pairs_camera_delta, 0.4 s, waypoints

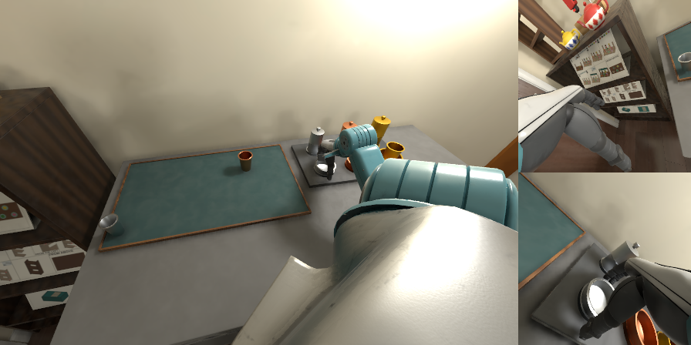R 236 -26 724, 5 68 73, -7 -73 68, 92, tips 15 -8 124, 21 99 125, 4 99 126. L -502 230 213, 0 71 71, 79 44 -44, 96, tips 15 12 123, 21 -106 124, 4 -106 125. Base. Head -52 45. Camera 1335, 0 -71 -71

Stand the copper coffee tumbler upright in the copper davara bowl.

R: position x=+0 y=-30 z=-31 grip=-1 thumb thumb_x=+0 thumb_y=+1 thumb_z=+0 index index_x=+0 index_y=+1 index_z=+0 middle middle_x=+0 middle_y=+1 middle_z=+0 | head pan=+0.1 tilt=+0.0
